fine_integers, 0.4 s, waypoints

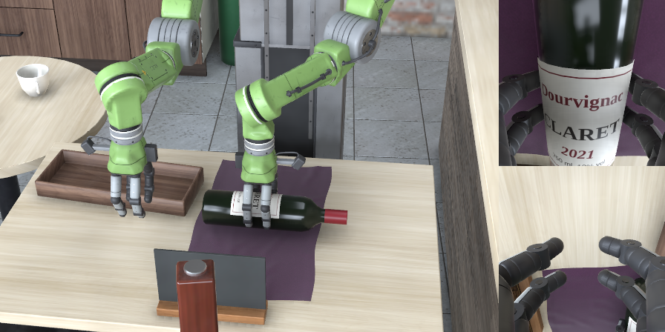R 535 -224 133, 0 0 -100, -100 0 0, 32, tips 18 -24 146, 18 24 147, -18 24 147, -18 -24 147. L 408 1 47, 1 1 -100, 100 0 1, 68, tips 18 44 146, 18 -40 146, -18 -40 146, -18 43 146. Base. Camera 1777 228 1069, -82 -15 -55, -16 99 -2
53486,-22374,13321,-22206,22193,3,3179,1842,-2402,14642,1842,2377,14661,-1842,2378,14661,-1842,-2382,14661,40757,88,4695,-22179,-22231,-160,6769,1841,4355,14604,1842,-4014,14615,-1842,-4021,14613,-1842,4348,14638,0,0,0

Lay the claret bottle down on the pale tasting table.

53396,-22388,13367,-22208,22195,7,3187,1842,-2419,14645,1842,2428,14662,-1842,2428,14662,-1842,-2431,14662,40587,134,3676,-22170,-22324,-144,5287,1843,689,13649,1842,1078,12593,-1842,1064,12594,-1842,-837,12768,8,-1,-1
